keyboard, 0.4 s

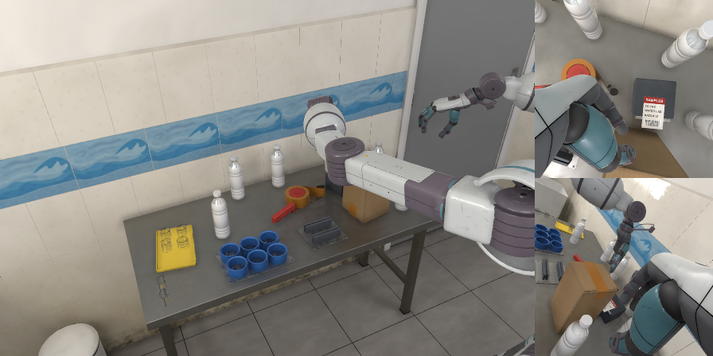R 607 777 1456, -25 97 6, -93 -26 26, 48, tips 21 24 153, 29 92 154, 6 92 155. L 266 902 1516, 74 66 -12, 62 -74 -28, 8, tips 21 -38 153, 23 -79 155, 9 -54 93. Base. Camera 1942, -3 55 83, 100 5 0

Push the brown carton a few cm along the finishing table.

R> x1 L> d3 f78 w6 k7 q14 l6 x7 thumb 0 -5 0 index 1 5 0
